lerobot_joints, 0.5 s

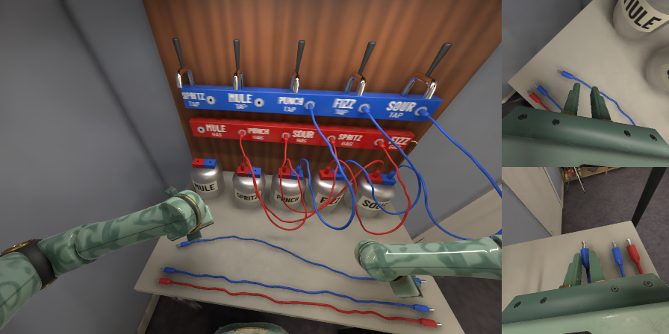R joints 69 62 -123 116 83 -127 38, 252 -476 38, -9 -79 -61, -99 11 0, 15. L joints 48 37 -69 127 87 -139 -27, 382 170 117, 30 18 -94, 44 -90 -3, 21. Torso joints 375. Base. Camera 135 -2 615, 72 -1 -69, -2 -100 0
{"right_j1.pos": 68.9, "right_j2.pos": 62.4, "right_j3.pos": -122.7, "right_j4.pos": 115.9, "right_j5.pos": 82.9, "right_j6.pos": -127.4, "right_j7.pos": 38.0, "right_grip.pos": 13, "left_j1.pos": 47.5, "left_j2.pos": 37.0, "left_j3.pos": -68.5, "left_j4.pos": 127.1, "left_j5.pos": 87.0, "left_j6.pos": -139.4, "left_j7.pos": -27.4, "left_grip.pos": 19, "t1.pos": 374.6, "forward.pos": 0.0, "left.pos": 0.0, "turn_left.pos": 0.0}

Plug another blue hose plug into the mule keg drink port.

{"right_j1.pos": 68.8, "right_j2.pos": 62.4, "right_j3.pos": -122.7, "right_j4.pos": 115.9, "right_j5.pos": 82.9, "right_j6.pos": -127.4, "right_j7.pos": 38.0, "right_grip.pos": 0, "left_j1.pos": 66.3, "left_j2.pos": 29.3, "left_j3.pos": -94.8, "left_j4.pos": 117.1, "left_j5.pos": 102.5, "left_j6.pos": -147.4, "left_j7.pos": 22.2, "left_grip.pos": 19, "t1.pos": 374.9, "forward.pos": 0.0, "left.pos": 0.0, "turn_left.pos": 0.0}
